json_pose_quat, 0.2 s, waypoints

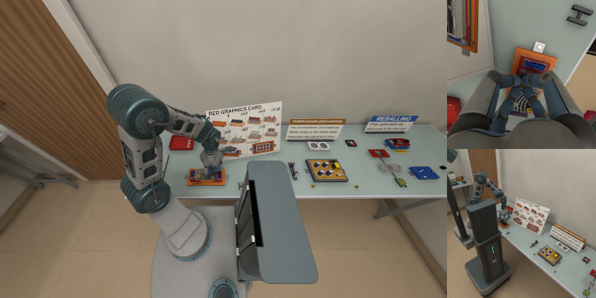R -3 -318 61, 0 -1 -100, 50 87 0, 10, tips 0 -14 156, 15 0 156, 0 15 157, -14 0 156. Base. Head -90 52. Camera -60 88 747, 0 -62 -79, -100 0 0
{"arm": {"position": [-0.003, -0.318, 0.061], "rotation": [0.002, 0.256, 0.967, -0.002], "gripper": 0.010, "thumb": [0.000, -0.014, 0.156], "index": [0.015, 0.000, 0.156], "middle": [0.000, 0.015, 0.157], "ring": [-0.014, 0.000, 0.156]}, "base": [0.000, 0.000, 0.000], "head": [-1.571, 0.907]}

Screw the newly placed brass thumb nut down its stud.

{"arm": {"rotation": [0.002, 0.197, 0.980, -0.002], "gripper": 0.009, "thumb": [0.000, -0.014, 0.155], "index": [0.014, 0.000, 0.156], "middle": [0.000, 0.014, 0.157], "ring": [-0.013, 0.000, 0.156]}}
